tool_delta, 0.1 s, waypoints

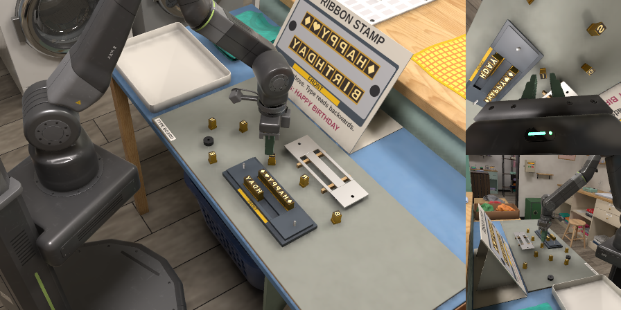R 83 998 988, 0 100 0, 14 0 99, 26. Base. Camera 1072, -1 72 69, 100 1 0

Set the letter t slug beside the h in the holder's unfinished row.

R494576500500500444500 B500500500
